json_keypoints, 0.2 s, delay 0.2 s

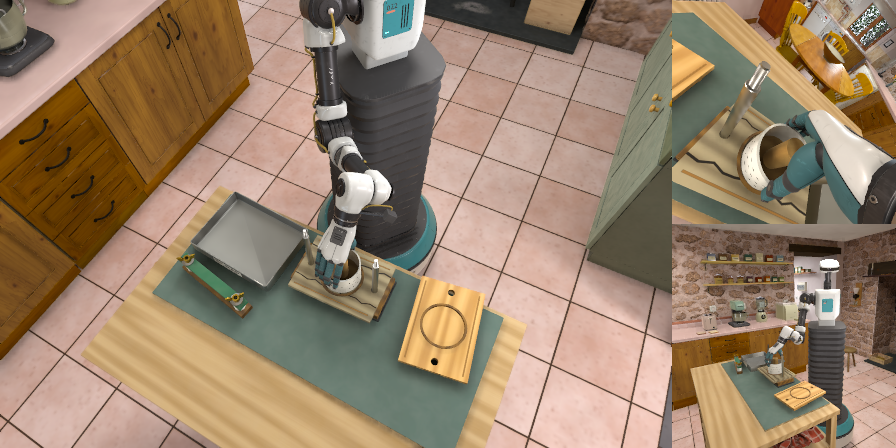R 513 -358 116, 0 0 -100, 66 -75 0, 96, tips 15 -10 123, 21 104 125, 4 102 126, -12 99 121, -28 103 103. Base. Camera 1010 -525 1167, -50 16 -85, 38 92 -5
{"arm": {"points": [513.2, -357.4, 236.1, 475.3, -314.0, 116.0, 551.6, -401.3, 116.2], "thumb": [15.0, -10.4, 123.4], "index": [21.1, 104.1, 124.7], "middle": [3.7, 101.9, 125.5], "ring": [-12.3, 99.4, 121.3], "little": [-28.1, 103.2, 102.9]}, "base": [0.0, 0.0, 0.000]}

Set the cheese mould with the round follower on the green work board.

{"arm": {"points": [513.8, -358.3, 240.4, 479.6, -319.5, 120.4, 547.8, -397.5, 120.5], "thumb": [15.1, 25.7, 127.0], "index": [20.2, 84.3, 128.7], "middle": [4.5, 85.5, 125.5], "ring": [-12.6, 94.1, 122.7], "little": [-28.0, 103.6, 102.8]}, "base": [-0.2, -0.1, 0.000]}
